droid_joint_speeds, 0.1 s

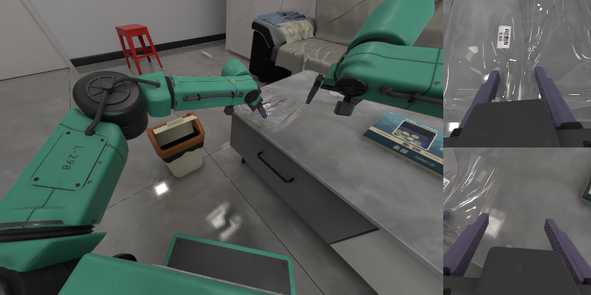R joints 140 47 -123 113 87 -77 80, 552 -218 587, 55 -20 -81, -34 -94 0, 80. L joints 107 13 -111 71 100 -42 17, 653 -47 469, 46 -41 -78, -67 -74 0, 50. Torso joints 194. Camera 129 13 824, 65 12 -75, 17 -98 0

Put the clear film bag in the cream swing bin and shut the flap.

[0.00, 0.00, 0.00, 0.00, 0.00, 0.00, 0.00, 0.00, 0.00, 0.02, -0.03, 0.06, -0.04, 0.04, 0.05, 0.50, 0.000]
